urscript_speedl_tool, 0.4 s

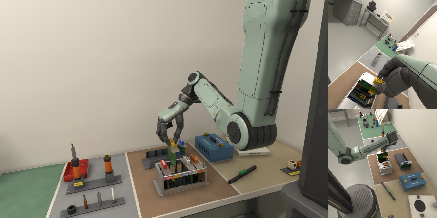R 14 334 759, -3 100 -1, -96 -3 -28, 8, tips 20 42 148, 31 69 150, 8 69 149, -14 52 67. Base. Camera 1340, -1 26 97, 100 5 0

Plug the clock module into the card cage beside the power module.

speedl(in_tool([0.002, 0.000, 0.011, 0.00, 0.00, 0.00]), a=5)
rq_move(255)
set_thumb([0.000, 0.000, 0.000])
set_index([0.000, 0.000, 0.000])
set_middle([0.000, 0.000, 0.000])
set_ring([0.000, 0.000, 0.000])
set_base([0.000, 0.000, 0.000])
